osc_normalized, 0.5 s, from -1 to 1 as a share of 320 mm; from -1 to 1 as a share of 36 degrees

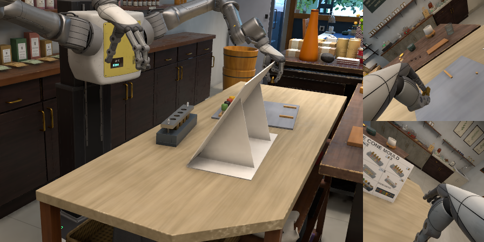R 561 -450 1144, 0 0 -100, 100 0 0, 104, tips 9 -10 133, 25 112 135, 6 113 135, -11 113 131. L 618 397 979, 0 0 -100, -98 -20 0, 4, tips 16 -37 134, 17 -66 135, 7 -48 70, -11 -46 61. Base. Camera 1300 -1254 1337, -54 78 -31, 81 58 4

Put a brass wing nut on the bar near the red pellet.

[0.001, -0.001, -0.001, 0.000, 0.000, 0.000, -1.00, 0.000, 0.000, 0.000, 0.000, 0.000, 0.000, 0.000, 0.000, 0.000, 0.000, 0.000, 0.000, -0.102, -0.423, -0.001, 0.010, -0.001, -0.045, 1.00, 0.003, -0.004, -0.001, 0.003, 0.005, -0.001, 0.000, 0.000, 0.000, 0.000, -0.002, -0.003, 0.000, 0.000, 0.000]
